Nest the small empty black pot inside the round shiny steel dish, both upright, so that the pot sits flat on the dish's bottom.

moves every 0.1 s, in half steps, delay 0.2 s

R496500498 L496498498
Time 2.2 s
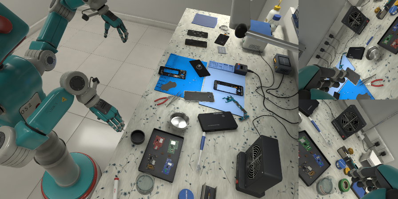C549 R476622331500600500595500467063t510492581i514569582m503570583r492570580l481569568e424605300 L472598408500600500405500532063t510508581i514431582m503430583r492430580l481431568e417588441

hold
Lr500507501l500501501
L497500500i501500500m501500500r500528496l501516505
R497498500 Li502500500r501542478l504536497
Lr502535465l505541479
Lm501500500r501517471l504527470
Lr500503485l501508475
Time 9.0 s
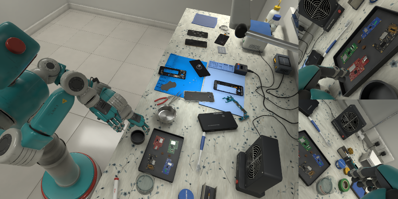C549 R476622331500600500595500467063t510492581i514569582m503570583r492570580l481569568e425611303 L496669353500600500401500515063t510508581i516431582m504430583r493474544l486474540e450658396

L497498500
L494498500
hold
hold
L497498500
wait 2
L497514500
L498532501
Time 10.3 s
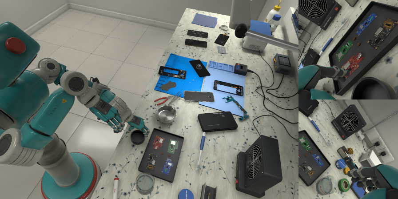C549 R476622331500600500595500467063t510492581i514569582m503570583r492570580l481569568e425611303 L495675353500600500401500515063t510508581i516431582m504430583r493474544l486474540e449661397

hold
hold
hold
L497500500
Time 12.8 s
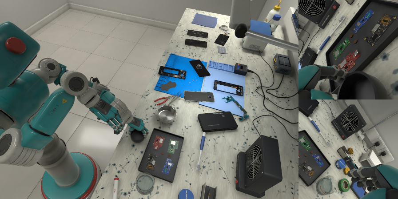C549 R476622331500600500595500467063t510492581i514569582m503570583r492570580l481569568e425611303 L495675353500600500401500515056t510502582i516436583m504436583r493474539l486474535e448661397

L557458554499496493500i498509501m501509500r500499499l500499499
L569480565498496491500
L573492566499496490500
L570500566499494490500
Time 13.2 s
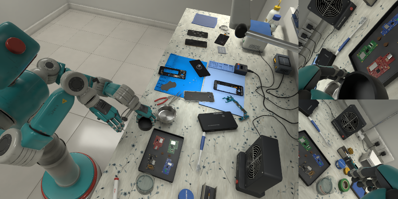C549 R476622331500600500595500467063t510492581i514569582m503570583r492570580l481569568e425611303 L505663362504600500401504513056t510502582i516436583m504436583r493474538l486473534e453654399

L566502564499494490500
L558504555499496490500
L546506544499496490500
L530506532499496490500
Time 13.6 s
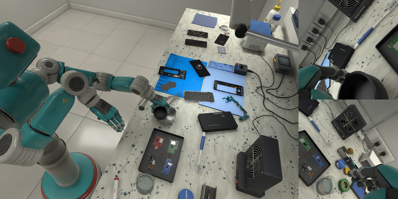C549 R476622331500600500595500467063t510492581i514569582m503570583r492570580l481569568e425611303 L521664375511599499401511509056t510502582i516436583m504436583r493473538l486473534e454649403

L518504521501496492500
L506500510
hold
hold
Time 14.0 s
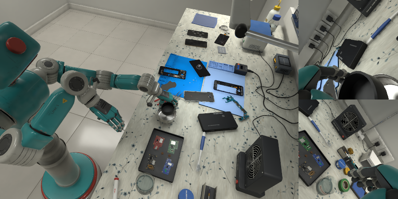C549 R476622331500600500595500467063t510492581i514569582m503570583r492570580l481569568e425611303 L528665382516599499402516507056t510502582i516436583m504436583r493473538l486473534e455646402

hold
hold
L493498498
L492498497
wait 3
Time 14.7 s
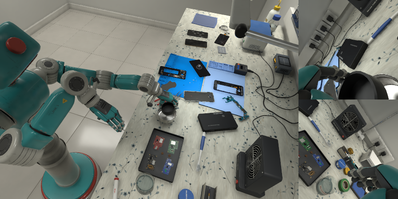C549 R476622331500600500595500467063t510492581i514569582m503570583r492570580l481569568e425611303 L528665381517599499402517507056t510502582i516436583m504436583r493473538l486473534e455646402

L493510501
L491522502
L493526501
L494524500
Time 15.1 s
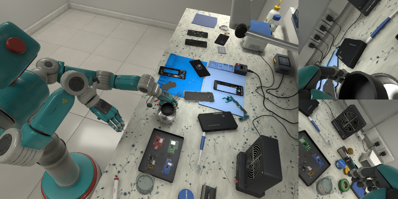C549 R476622331500600500595500467063t510492581i514569582m503570583r492570580l481569568e425611303 L527667382516599499402516507056t510502582i516436583m504436583r493473538l486473534e455647403

L497520500
L499518498
L499514498
L494512500
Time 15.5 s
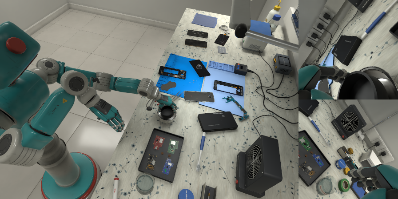C549 R476622331500600500595500467063t510492581i514569582m503570583r492570580l481569568e425611303 L528672382516599499402516507056t510502582i516436583m504436583r493473538l486473534e454649403

L494510500
L494506500
L494502500
hold
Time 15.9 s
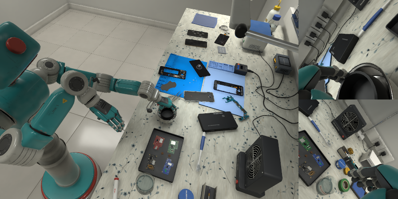C549 R476622331500600500595500467063t510492581i514569582m503570583r492570580l481569568e425611303 L528675382517599499402517507056t510502582i516436583m504436583r493473538l486473534e454650402

hold
L496498498t501487501i499507501m501507500r500499499
Lt500496500i500502500m500502500r500500499
L496498498t500501500i500499500m500499500r500501500
Lt500502500i500497500m500497500r500501501
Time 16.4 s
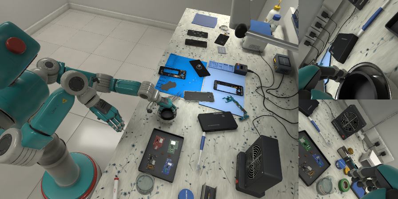C549 R476622331500600500595500467063t510492581i514569582m503570583r492570580l481569568e425611303 L528676382517599499402517507056t510502582i516436583m504436583r493473538l486473534e454650402

L497496500
L497492500
L494478500t500502500
L492458499i500496499m500498500
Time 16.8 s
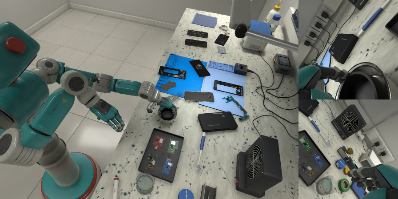C549 R476622331500600500595500467063t510492581i514569582m503570583r492570580l481569568e425611303 L528676382517599499402517507058t510503582i516436583m504435583r493474538l486473534e454650401

L484434500i500499500
L476416500r500500502l500501501
L454414502l500501503
L435424504r500500502
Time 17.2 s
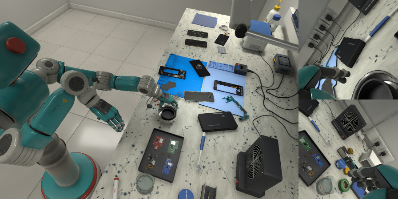C549 R476622331500600500595500467063t510492581i514569582m503570583r492570580l481569568e425611303 L527665382517599499402517507062t510505582i516432583m504433583r493474538l486473534e455648402

L437444504t500501500r500499503e493498532
L453466501
L473482499r500500503l501500503
hold
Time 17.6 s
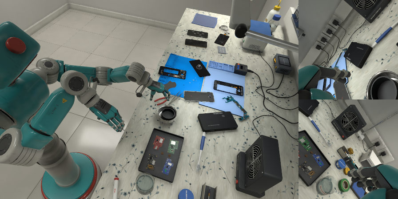C549 R476622331500600500595500467063t510492581i514569582m503570583r492570580l481569568e425611303 L516652383517599499402517507063t510505582i516433583m504433583r493473541l485474537e454647409

hold
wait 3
L499500498
hold
L497498500
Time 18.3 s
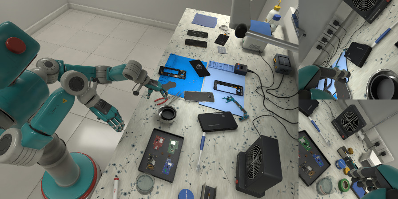C549 R476622331500600500595500467063t510492581i514569582m503570583r492570580l481569568e425611303 L514650383516599499402517507063t510506582i516433583m504433583r494474544l486474539e453647411

hold
hold
hold
hold
